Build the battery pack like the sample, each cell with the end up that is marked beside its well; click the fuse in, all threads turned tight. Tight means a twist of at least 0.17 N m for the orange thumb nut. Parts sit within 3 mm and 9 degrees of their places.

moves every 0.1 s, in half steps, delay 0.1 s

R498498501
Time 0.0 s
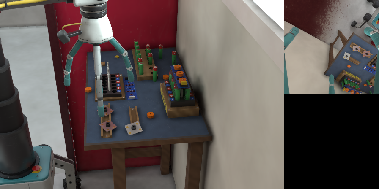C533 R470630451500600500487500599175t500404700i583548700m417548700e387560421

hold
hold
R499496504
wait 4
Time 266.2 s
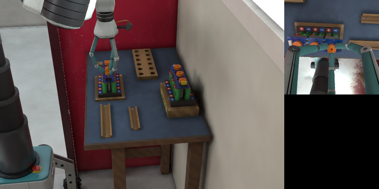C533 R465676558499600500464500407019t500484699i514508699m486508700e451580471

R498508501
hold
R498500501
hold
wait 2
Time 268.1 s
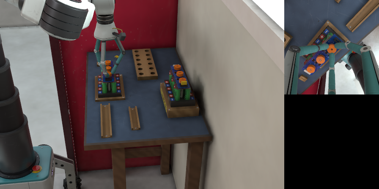C533 R465677558500600500401500488018t500485699i514507699m487509699e448588470

R498500501500634500500i483495494m515489494
R498500501500634500500
R497500503500634500500e487528496
R497500503500632500500
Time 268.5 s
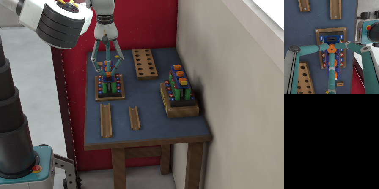C533 R465677558500600500422500563018t500485699i514507699m487508699e445594469

R499500504500632500500
R499500504500632500500
R499500504500634500500
R499500504500634500500
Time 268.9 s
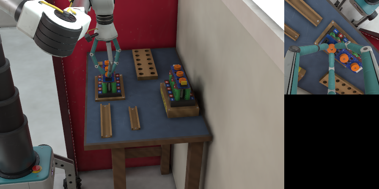C533 R465677558500600500489500599019t500484699i514507699m486508699e443599470

R499500504500632500500e485530502
R499500502500632500500
R499500502500632500500
R499500502500634500500
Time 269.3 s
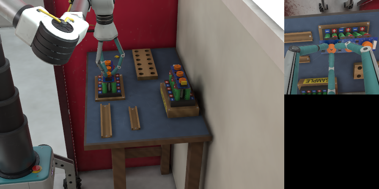C533 R465677558500600500563500578019t500484699i514507699m486508699e440605470

R499500502500634500500
R499500502500634500500e480536505
R499500502500632500500
R499500502500632500500
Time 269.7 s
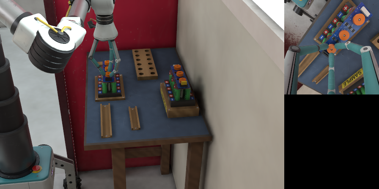C533 R465677558500600500600500509018t500484699i514507699m486508699e437612472

R499500502500632500500
R499500502500634500500
R499500502500634500500e473538513
R498500501498626499500
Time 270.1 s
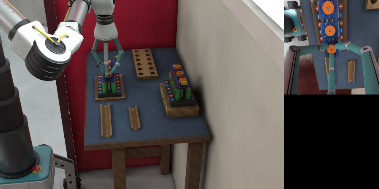C533 R465678558500600500577500436018t500484699i513508699m486508699e433619474

R498500501498588499500
R498500501500546500500
R498498501500516500500
hold
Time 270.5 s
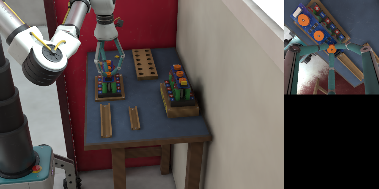C533 R465678558500600500538500407018t500485699i513508699m486508699e430622476

hold
hold
R498496501500492500500t500505498i492497497m508495497
R498494501500476500500t500499500i499500500m500500501
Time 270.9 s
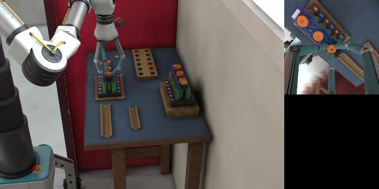C533 R465677558500600500538500408019t500484699i514508699m486508699e430622476

R498494501500436500500i501500500m499500500
R498494501501396498500t500499500i501500500m499501500
R499496502501366498500t500498500i502500500m499502500e527452476
R499498502501356498500t500497500i502501500m498502500
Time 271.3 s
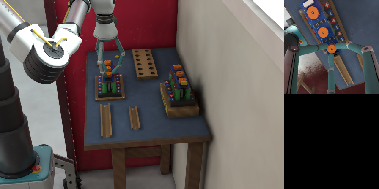C533 R465677558500600500579500438024t500482699i516509699m483509700e433618473

R500498500500354500500i502501500
R498498501500352500500t500498500i502501500m498501499
R498498501500352500500i502501500
R498498501500352500500t500499500m499501500e522452487
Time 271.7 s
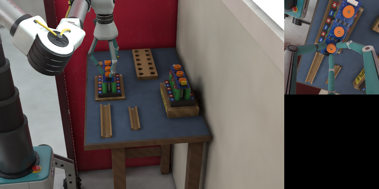C533 R465677558500600500598500521029t500479699i518510699m482510699e438610471

R498498501500352500500t500499500
R498496501500352500500
R498498501500352500500
R498498501500352500500
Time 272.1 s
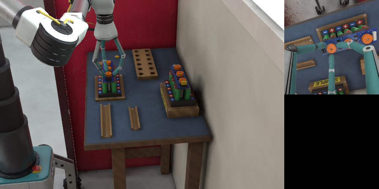C533 R465677558500600500546500589031t500478699i519511699m481511699e441602470

R498498501500352500500
R498498501500352500500e518458495
R498498501500352500500
R498498501500352500500
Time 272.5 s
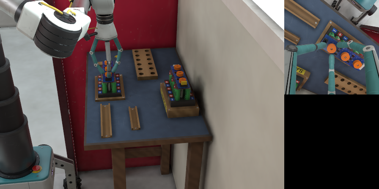C533 R465677558500600500460500592031t500478699i519511699m481511699e445596469

R499496502501352498500
R498496501501352498500
R498498501500352500500
R498498501498352499500e514462502
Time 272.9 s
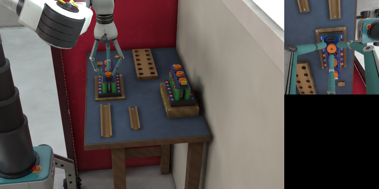C533 R465677558500600500404500528031t500478699i519511699m481511699e447590469

R498498501500352500500
R498498501500352500500
R498498501500352500500
R498498501500352500500
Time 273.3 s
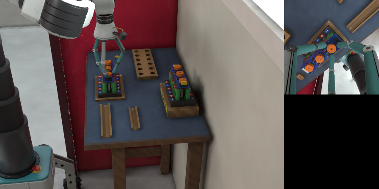C533 R465677558500600500417500444031t500478699i519511699m481511699e449584470

R499498502500352500500e510464501
R498498501500360500500
R498496501500400500500
hold
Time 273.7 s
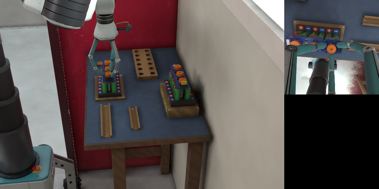C533 R465677558500600500483500401031t500478699i519511699m481511699e451579472

R498498501500482500500
hold
hold
hold
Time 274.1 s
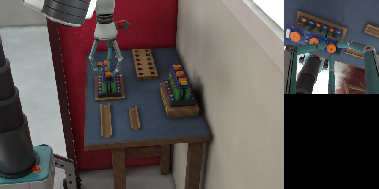C533 R465677558500600500492500400031t500478699i519511699m481511699e451578472

R498500501500514500500t500505500i496498500m504497500
R498502501500528500500t500509500
R498502501500538500500t500504500i496498500m504497500
R498500501500546500500t500499500i496498500m504498500
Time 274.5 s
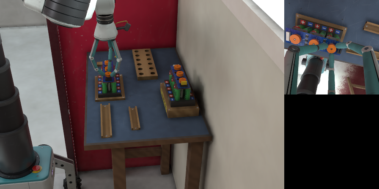C533 R465677558500600500479500402022t500483700i515509699m485508700e451580471

R498500501500572500500i499500500m504498500
R499500502500600500500t500507498i495498498m505497498
R498500501500622500500t500511497i489495496m510494496
R498498501498630499500m510493496e489524493
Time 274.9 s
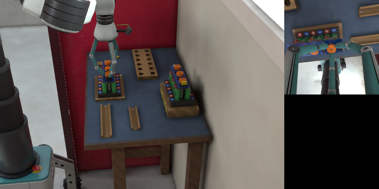C533 R465678558500600500433500426020t500484699i515507699m487509699e449583470

R498498501498632499500m510492496
R498498501498634499500
R498498501500634500500
R498498501500634500500i489496497
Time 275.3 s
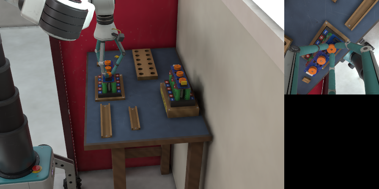C533 R465678558500600500400500496019t500484699i514507699m487509699e448588470

R498498501500634500500
R498498501498634499500
R499498502498634499500e488526497
R499498502500632500500
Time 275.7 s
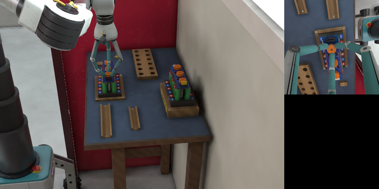C533 R465678558500600500427500569019t500484699i514507699m487509699e445594470

R499498502500632500500i489497496
R498498501500634500500
R499498504498634499500
R498498501498634499500
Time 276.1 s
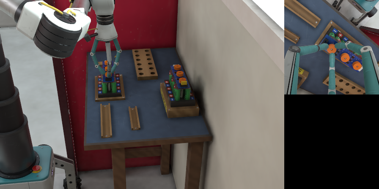C533 R465678558500600500498500600019t500484699i514508699m487509699e443600470

R499498502500634500500e484530500
R499498502501634498500
R499496502500634500500
R499496502500634500500
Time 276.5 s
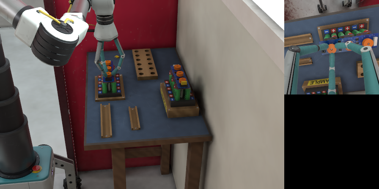C533 R465678558500600500570500572019t500484699i514508699m487509699e440605470

R499496502500634500500i488497496
R498498501500634500500e479534502
R498498501500632500500
R498498501500632500500
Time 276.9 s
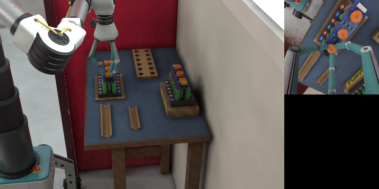C533 R465678558500600500600500500019t500484699i514508699m487509699e437612471

R498498501498634499500
R498496501498634499500e476538512
R498496501498634499500
R498496501500626500500
